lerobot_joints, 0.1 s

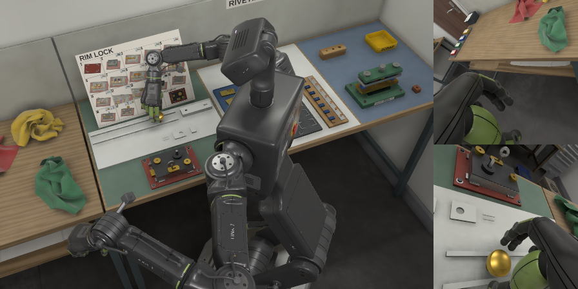R joints 64 38 -73 64 110 -77 -89, 509 -202 871, 0 2 -100, -25 97 2, 55, tips 15 11 125, 24 82 125, 6 82 125, -10 41 66, -22 39 60. L joints 87 119 -74 123 95 -63 6, 300 484 1101, 0 -1 -100, -100 0 0, 36, tips 15 -21 125, 24 -72 126, 6 -72 126, -10 -40 66, -22 -39 60. Torso joints 469. Base. Camera -233 861 2169, 27 -59 -76, -92 -39 -2
{"right_j1.pos": 63.8, "right_j2.pos": 38.4, "right_j3.pos": -73.1, "right_j4.pos": 63.5, "right_j5.pos": 110.2, "right_j6.pos": -77.2, "right_j7.pos": -88.7, "right_grip.pos": 58, "right_thumb_x.pos": 15.0, "right_thumb_y.pos": 11.5, "right_thumb_z.pos": 124.6, "right_index_x.pos": 23.8, "right_index_y.pos": 81.8, "right_index_z.pos": 125.3, "right_middle_x.pos": 6.4, "right_middle_y.pos": 81.7, "right_middle_z.pos": 125.1, "right_ring_x.pos": -10.1, "right_ring_y.pos": 40.6, "right_ring_z.pos": 66.2, "right_little_x.pos": -21.7, "right_little_y.pos": 38.6, "right_little_z.pos": 59.7, "left_j1.pos": 86.9, "left_j2.pos": 118.6, "left_j3.pos": -73.7, "left_j4.pos": 122.9, "left_j5.pos": 95.5, "left_j6.pos": -63.4, "left_j7.pos": 5.9, "left_grip.pos": 38, "left_thumb_x.pos": 15.5, "left_thumb_y.pos": -20.7, "left_thumb_z.pos": 124.8, "left_index_x.pos": 24.2, "left_index_y.pos": -72.0, "left_index_z.pos": 125.5, "left_middle_x.pos": 6.1, "left_middle_y.pos": -72.3, "left_middle_z.pos": 125.5, "left_ring_x.pos": -9.8, "left_ring_y.pos": -40.2, "left_ring_z.pos": 65.9, "left_little_x.pos": -21.5, "left_little_y.pos": -39.3, "left_little_z.pos": 59.6, "t1.pos": 468.8, "forward.pos": 0.0, "left.pos": 0.0, "turn_left.pos": 0.0}

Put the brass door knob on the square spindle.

{"right_j1.pos": 64.3, "right_j2.pos": 38.3, "right_j3.pos": -75.4, "right_j4.pos": 63.0, "right_j5.pos": 111.6, "right_j6.pos": -75.8, "right_j7.pos": -89.6, "right_grip.pos": 47, "right_thumb_x.pos": 15.0, "right_thumb_y.pos": 17.5, "right_thumb_z.pos": 124.6, "right_index_x.pos": 23.8, "right_index_y.pos": 76.8, "right_index_z.pos": 125.3, "right_middle_x.pos": 6.4, "right_middle_y.pos": 76.7, "right_middle_z.pos": 125.1, "right_ring_x.pos": -10.2, "right_ring_y.pos": 40.7, "right_ring_z.pos": 66.2, "right_little_x.pos": -21.4, "right_little_y.pos": 38.6, "right_little_z.pos": 59.7, "left_j1.pos": 86.9, "left_j2.pos": 118.6, "left_j3.pos": -73.6, "left_j4.pos": 122.9, "left_j5.pos": 95.5, "left_j6.pos": -63.5, "left_j7.pos": 5.9, "left_grip.pos": 38, "left_thumb_x.pos": 15.5, "left_thumb_y.pos": -20.7, "left_thumb_z.pos": 124.8, "left_index_x.pos": 24.2, "left_index_y.pos": -72.1, "left_index_z.pos": 125.6, "left_middle_x.pos": 6.1, "left_middle_y.pos": -72.1, "left_middle_z.pos": 125.5, "left_ring_x.pos": -9.8, "left_ring_y.pos": -40.3, "left_ring_z.pos": 65.4, "left_little_x.pos": -21.4, "left_little_y.pos": -39.3, "left_little_z.pos": 59.3, "t1.pos": 468.7, "forward.pos": 0.0, "left.pos": 0.0, "turn_left.pos": 0.0}
